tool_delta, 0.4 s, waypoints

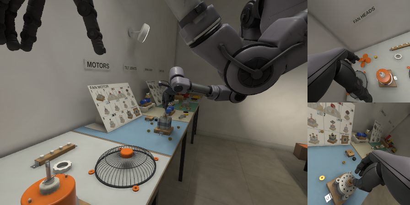R 81 200 870, -4 100 3, -14 -3 99, 14, tips 15 32 124, 22 61 124, 5 61 124, -11 41 61, -27 38 55. L -145 -34 236, 0 100 0, 100 0 4, 96, tips 15 12 123, 26 -105 124, 5 -106 125, -16 -106 122, -40 -102 103. Base. Camera 360, 1 20 98, 100 -5 0

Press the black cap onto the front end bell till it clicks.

R500504494501500500507t500497501i501503500m500504501r500500505l500500503 L500500500 B500500500
